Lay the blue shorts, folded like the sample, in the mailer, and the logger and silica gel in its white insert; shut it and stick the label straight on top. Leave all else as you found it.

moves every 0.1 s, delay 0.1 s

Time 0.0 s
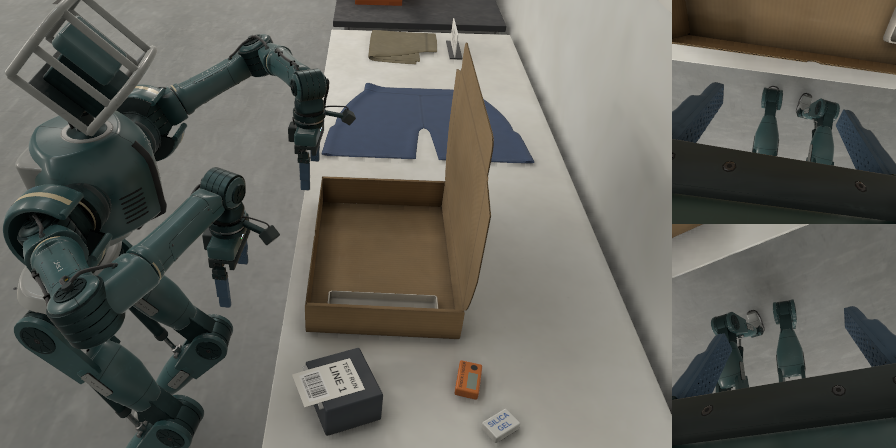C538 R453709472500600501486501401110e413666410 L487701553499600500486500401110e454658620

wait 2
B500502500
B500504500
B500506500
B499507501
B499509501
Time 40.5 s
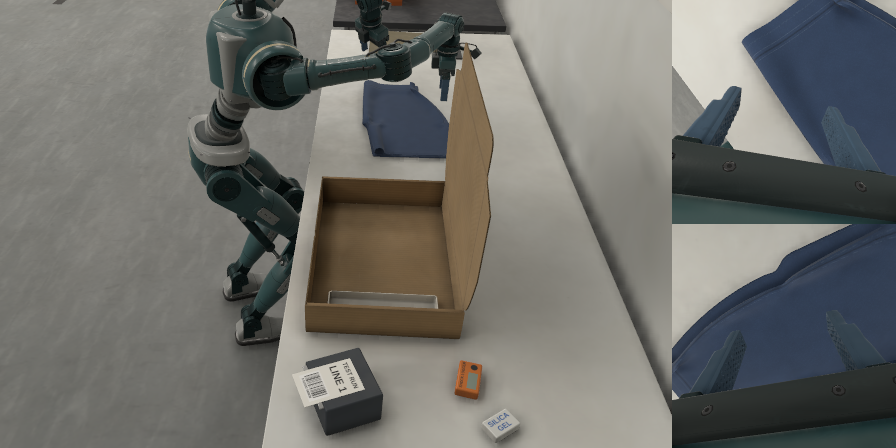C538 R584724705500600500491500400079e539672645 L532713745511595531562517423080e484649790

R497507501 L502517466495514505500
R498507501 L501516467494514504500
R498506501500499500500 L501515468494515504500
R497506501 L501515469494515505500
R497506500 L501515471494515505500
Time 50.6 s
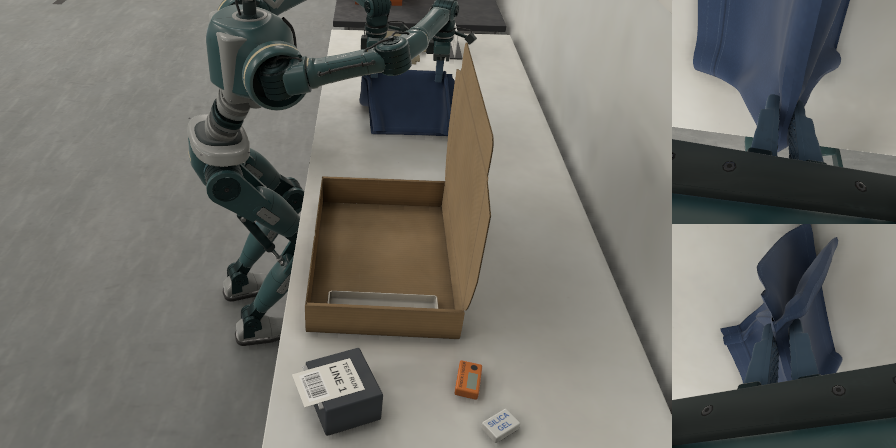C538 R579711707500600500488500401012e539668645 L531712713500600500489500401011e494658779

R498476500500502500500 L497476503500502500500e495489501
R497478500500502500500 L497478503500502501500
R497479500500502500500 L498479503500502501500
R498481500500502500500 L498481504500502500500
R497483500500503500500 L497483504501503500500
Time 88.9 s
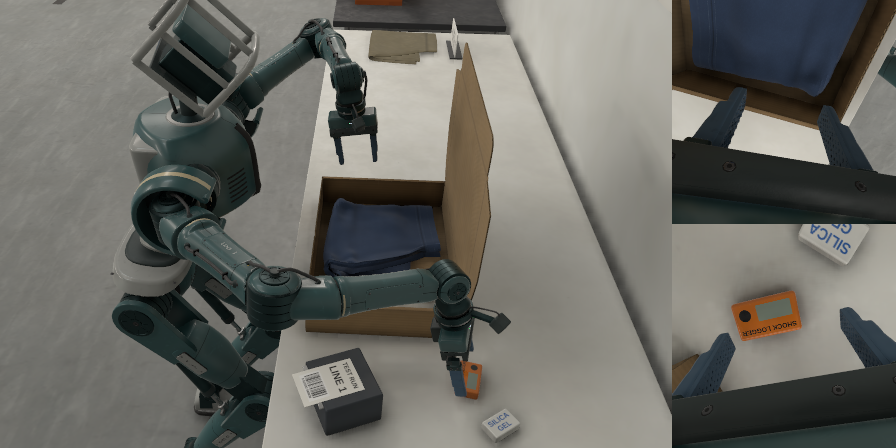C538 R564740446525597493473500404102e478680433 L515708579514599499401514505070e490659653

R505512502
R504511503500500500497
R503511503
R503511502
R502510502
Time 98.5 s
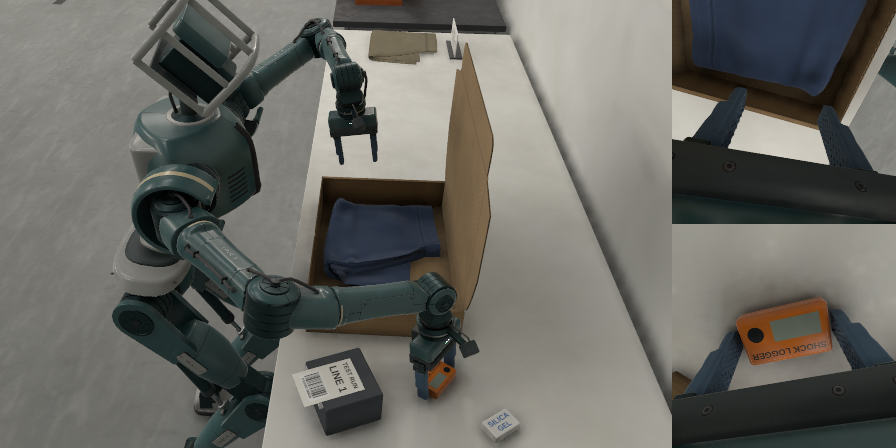C538 R552752451511599492438501422082e477684431 L515708579514599499401514505070e490659653

R500500499499500500466
R500500500
R500500500500500500490
R500500500500500500490
R500500500500500500490
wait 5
R500498500
R500497500
R499495500
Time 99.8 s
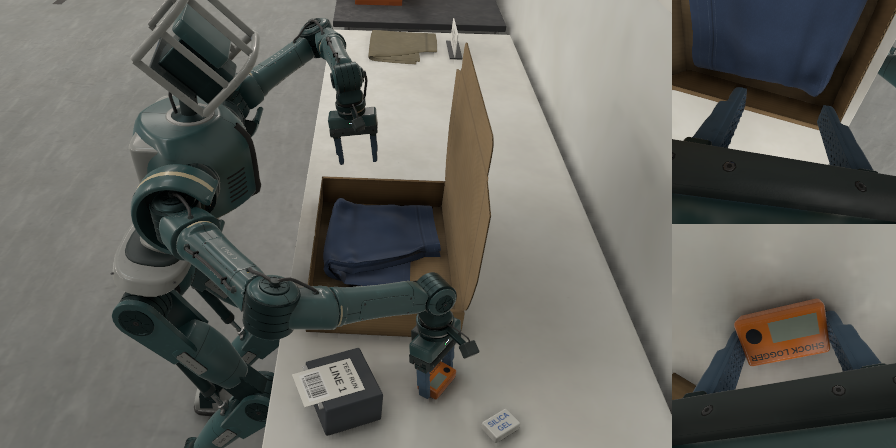C538 R552752450511599491438500422074e476684431 L515708579514599499401514505070e490659653

R499494500
R499494500
R499494501
R499495500
R499496500
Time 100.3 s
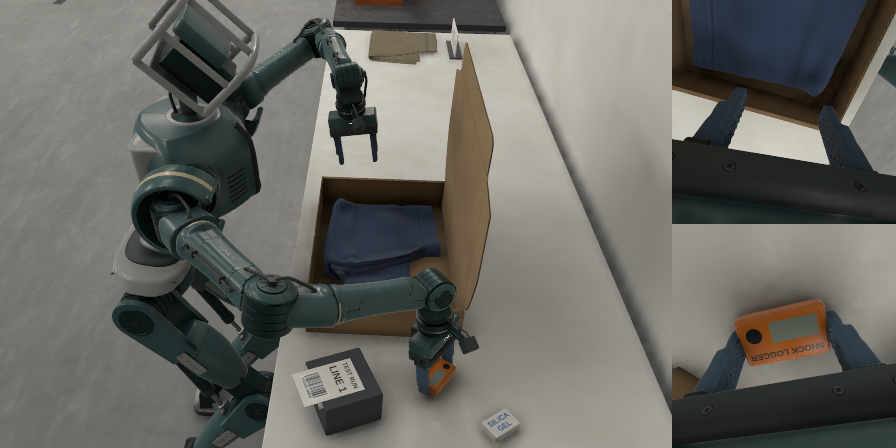C538 R551749450511599491438500422074e476683431 L515708579514599499401514505070e490659653

R500498500
R500499500
hold
hold
R499496500500503500500
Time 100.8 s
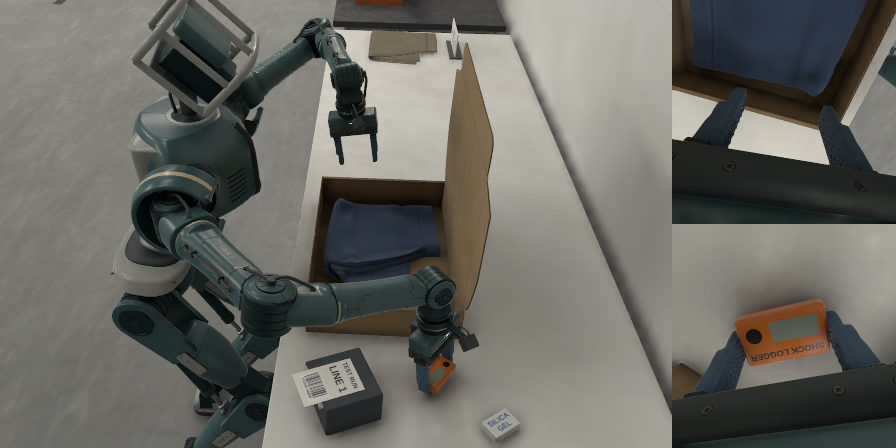C538 R551748450511599491438500422074e476682431 L515708579514599499401514505070e490659653

R498492500500505500500
R497490501500505500500
R497488502500505500500
R496486502500505500500
R496486502500505500500
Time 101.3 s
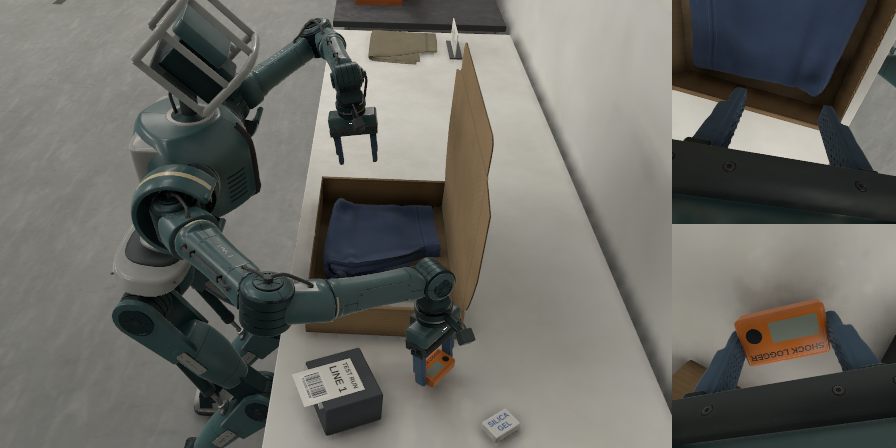C538 R550743451510599490431500428074e475681430 L515708579514599499401514505070e490659653

R495486503500506500500
R495485504500505500500e497489499
R495485504500505500500e497490499
R495485503500505500500
R495487504500505500500
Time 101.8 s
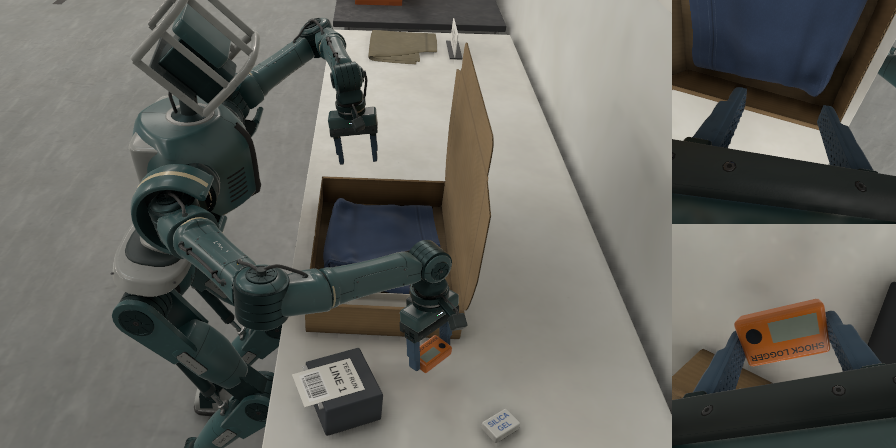C538 R547735452509599489424500435074e473676429 L515708579514599499401514505070e490659653

R495488504500505500500
R495491505500505500500
R495492505500506500500
R495493507500508500500
R495495510500509500500
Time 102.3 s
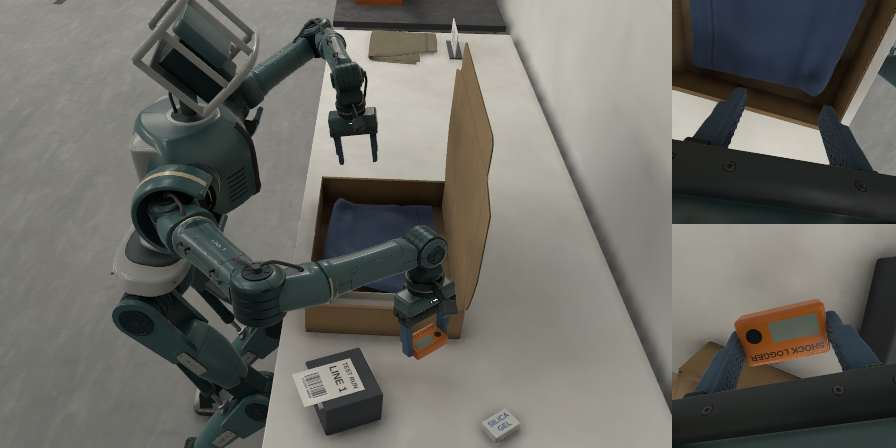C538 R544730455508599488418500443074e472674429 L515708579514599499401514505070e490659653

R495496514500510500500
R495496517500511500500
R496496520500510500500
R496496521500510500500
R496497522501510500500
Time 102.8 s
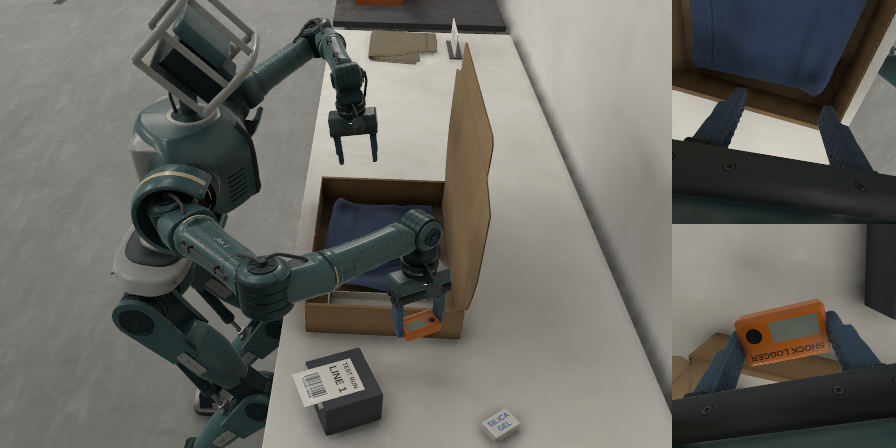C538 R541727464505599487408500460074e475673431 L515708579514599499401514505070e490659653

R496498523501510500500
R497499521500511500500
R498499520500510500500
R498499519500508500500
R498500519500507500500
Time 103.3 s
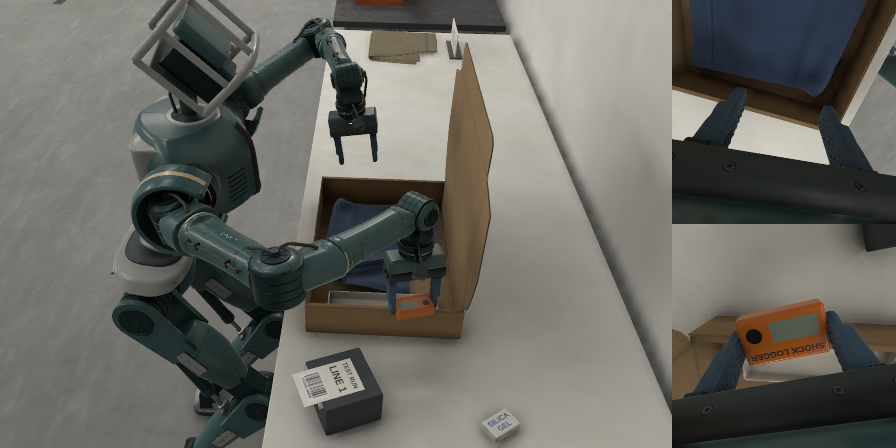C538 R540727475503599487402500479074e480672436 L515708579514599499401514505070e490659653

R498501519500506500500
R498502519500505500500e508495510
R499502519500505500500
R499501519500506499500
R499502517500506499500
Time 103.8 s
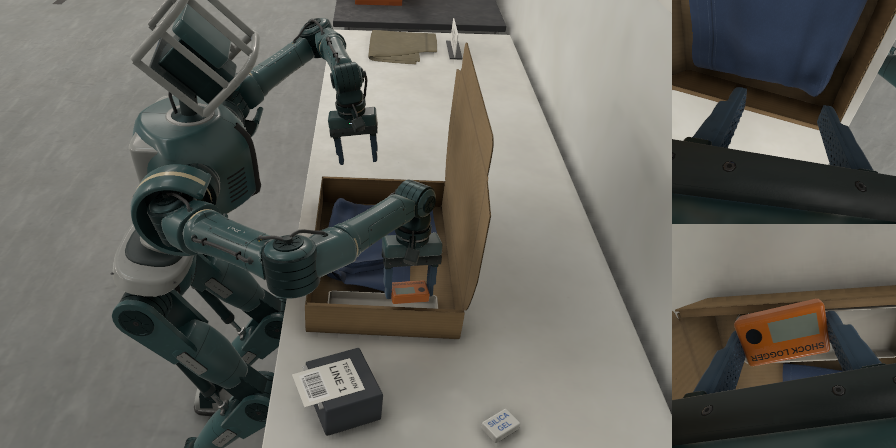C538 R539727486501599486400500490074e484670441 L515708579514599499401514505070e490659653

R499503515500506500500
R500503512501506500500
R500504509501505500500
R500505507500504500500
R500507506
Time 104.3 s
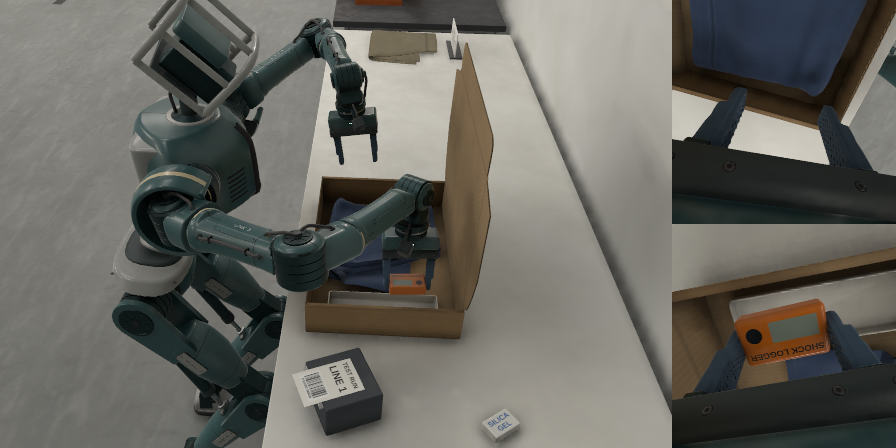C538 R538729493500599487400500501074e488671445 L515708579514599499401514505070e490659653

R500509505
R500510503500501500500
R501512503
R501513503
R500513503500501500500
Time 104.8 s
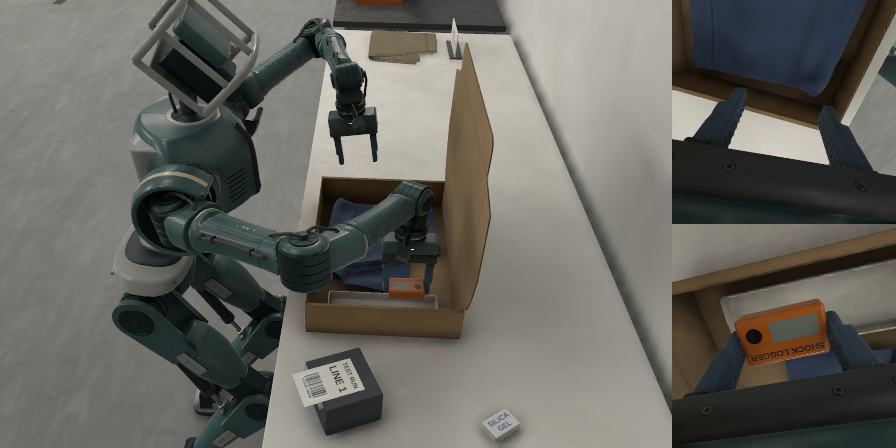C538 R539735495499599486400500503074e490673447 L515708579514599499401514505070e490659653

R500511502
R500510501
R500508501500501500500
R500504501
hold
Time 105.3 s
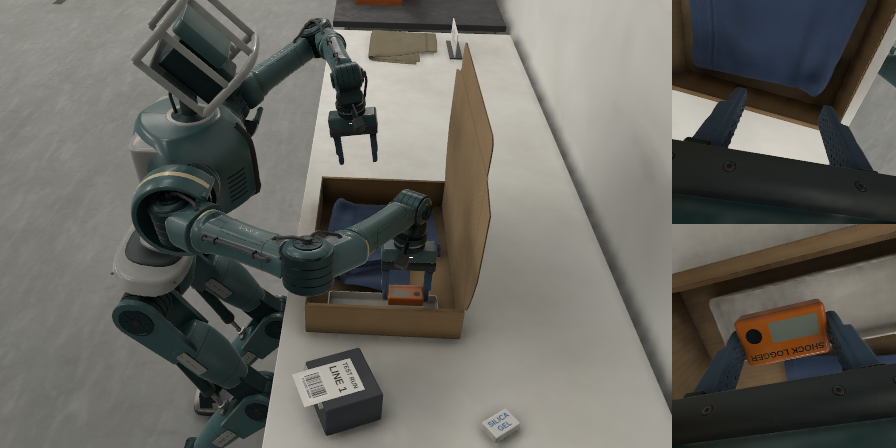C538 R539740496499599486400500505074e491676448 L515708579514599499401514505070e490659653

hold
R500503500
R500506500
R500508499
R500509499
R500510499
